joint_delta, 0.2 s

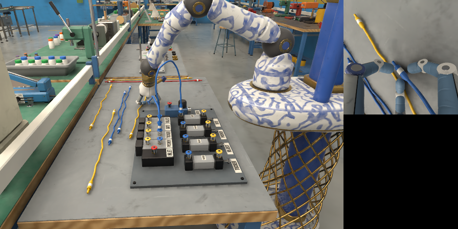R joints -7 60 -23 93 -28 25 -77, 567 -216 810, 7 -52 -85, -12 84 -53, 28, tips 0 -23 132, 20 11 132, -19 10 131. Torso joints 569. Base. Camera 497 931 1309, -4 -89 -45, -100 5 -1

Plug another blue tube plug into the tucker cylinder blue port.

R501504500496500502499499t500501500i500500500m500502502 B500500500
